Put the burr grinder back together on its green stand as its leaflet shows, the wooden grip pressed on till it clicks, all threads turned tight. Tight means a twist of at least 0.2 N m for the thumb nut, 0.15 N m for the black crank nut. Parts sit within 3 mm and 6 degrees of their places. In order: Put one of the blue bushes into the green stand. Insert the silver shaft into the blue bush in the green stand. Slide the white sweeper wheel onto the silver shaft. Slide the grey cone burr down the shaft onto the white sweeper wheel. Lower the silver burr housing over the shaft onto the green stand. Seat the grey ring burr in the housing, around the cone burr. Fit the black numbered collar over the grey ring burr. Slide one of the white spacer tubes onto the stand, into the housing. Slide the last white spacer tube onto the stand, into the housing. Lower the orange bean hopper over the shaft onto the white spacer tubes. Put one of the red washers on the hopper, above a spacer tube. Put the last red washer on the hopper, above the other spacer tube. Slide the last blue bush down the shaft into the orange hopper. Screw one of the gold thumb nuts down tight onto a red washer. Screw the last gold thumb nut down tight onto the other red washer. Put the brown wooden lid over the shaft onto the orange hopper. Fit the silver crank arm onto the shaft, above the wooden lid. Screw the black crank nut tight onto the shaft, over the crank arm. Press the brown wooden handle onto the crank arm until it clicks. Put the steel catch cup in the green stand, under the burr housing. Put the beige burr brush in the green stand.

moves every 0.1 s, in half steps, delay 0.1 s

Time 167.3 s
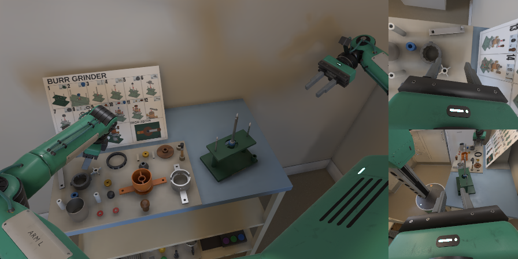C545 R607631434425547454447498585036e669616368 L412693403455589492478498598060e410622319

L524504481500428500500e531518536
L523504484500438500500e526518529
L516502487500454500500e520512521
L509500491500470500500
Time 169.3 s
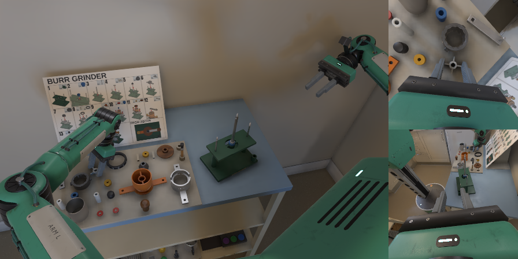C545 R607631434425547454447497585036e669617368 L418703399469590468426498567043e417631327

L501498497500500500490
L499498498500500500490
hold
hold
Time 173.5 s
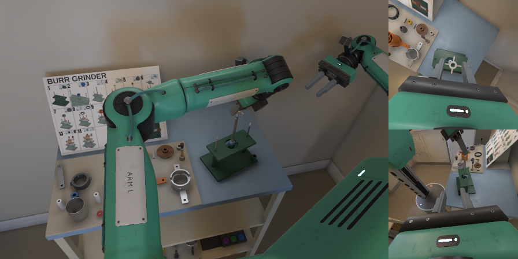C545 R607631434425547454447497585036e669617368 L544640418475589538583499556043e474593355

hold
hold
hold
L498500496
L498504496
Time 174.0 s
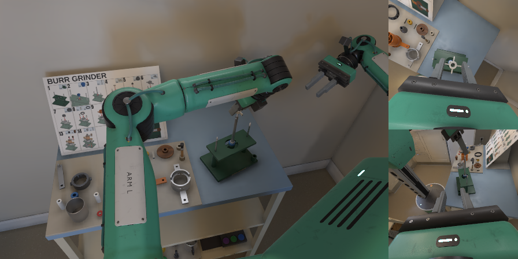C545 R607631434425547454447497585036e669617369 L544640418475589538582499557043e474594355

L497506499
L497508499
L499508498
L498508496
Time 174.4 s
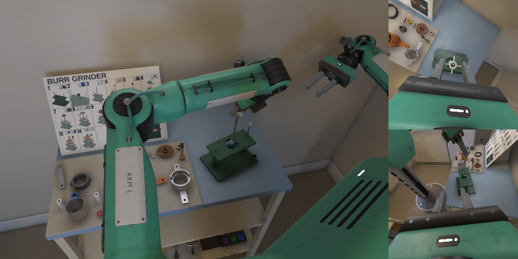C545 R607631434425547454447497585036e669617369 L544642418475589538582499557043e474595356

L498508496
L498508496e503502501
L498508496
L498508496
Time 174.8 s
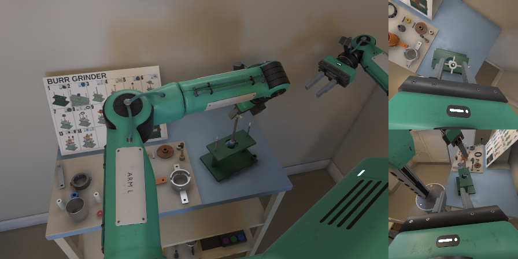C545 R607631434425547454447497585036e669617369 L544644418475589538582498557043e474595356

L499508498
L497508499
L498508496
L498508496
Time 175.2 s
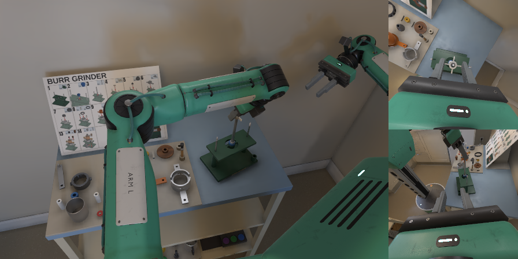C545 R607631434425547454447497585036e669617369 L544647418475589538582499557043e474596356

L498506496
hold
hold
hold
L499520498
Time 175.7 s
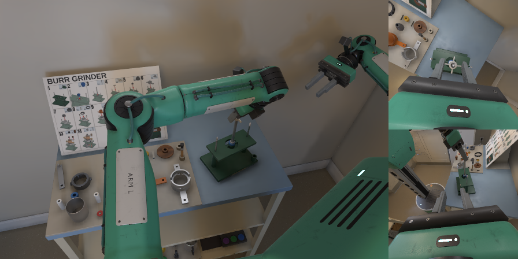C545 R607631434425547454447497585036e669617369 L544648418475589538582499556043e474597356

L497542499
L497558499
L497566499
L499570498e505532506
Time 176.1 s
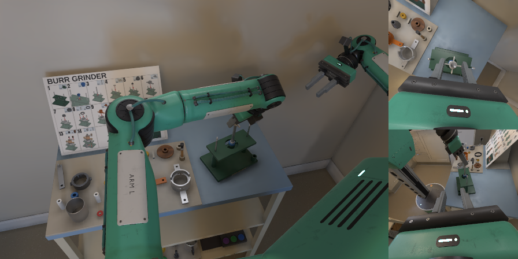C545 R607631434425547454447497585036e669617369 L544656418475589538582499557043e473601357

L501566497e507530505
L500556496e505536506
L498548496e505536506
L497534499e504520503
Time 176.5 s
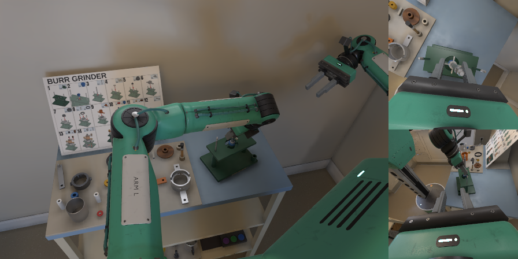C545 R607631434425547454447497585036e669617369 L544671418475589538582499557043e474608358

L499520498e505512502
L498506496e503508501
L498500496
hold
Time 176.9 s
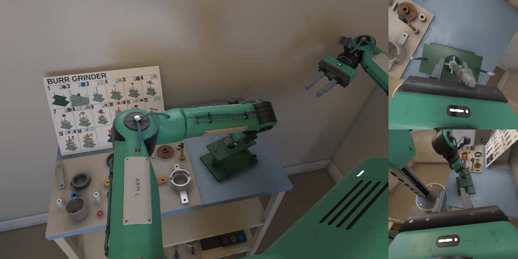C545 R607631434425547454447497585036e669617369 L544676418475589538582499557043e474611359

hold
L499498498500500500511
hold
hold
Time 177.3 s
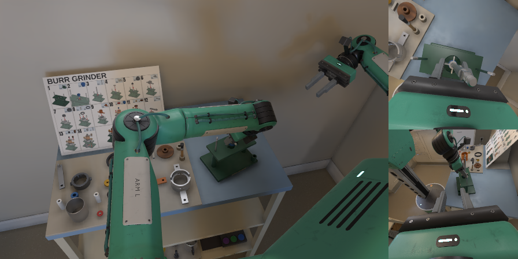C545 R607631434425547454447497585036e669617369 L544676418475589538582499557047e474611359

hold
L501488493
L506470486
L510456479
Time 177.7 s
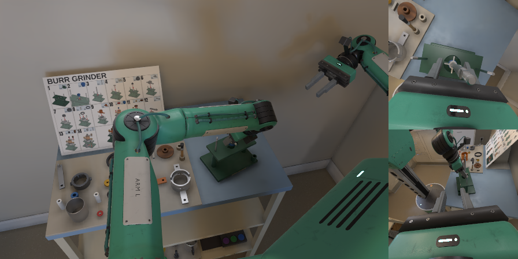C545 R607631434425547454447498585036e669617369 L544675418475589538582499557054e474611359

L511450477
L512448476
L512448476
L508440480500498500500
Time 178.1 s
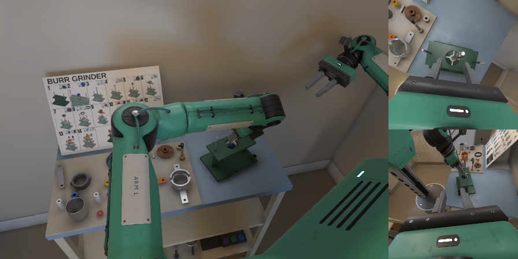C545 R607631434425547454447497585036e669617369 L547665414475589538583499556054e475606358

L503424487
L486410494500496500500e495452489
L462402495500488500500
L429424493500478500500
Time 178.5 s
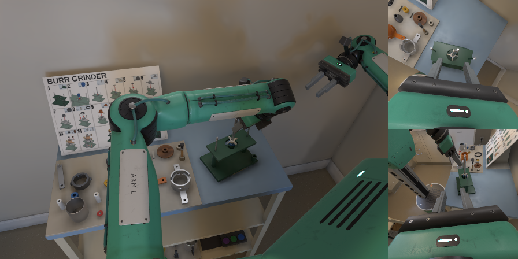C545 R607631434425547454447497585036e669617369 L547650411475589538582499558054e475597356

L400474492500470500500
L385518495500466500500
L385546495500464500500e429522484
L389558493500466500500
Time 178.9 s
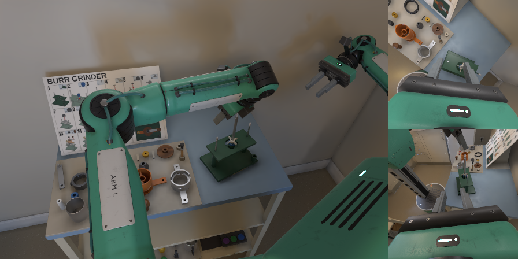C545 R607631434425547454447497585036e669617369 L528642410468589532568498573054e462594352

L393562492500466500500
L395564492500466500500
L394564493500468500500
L394564493498468501500e446534478
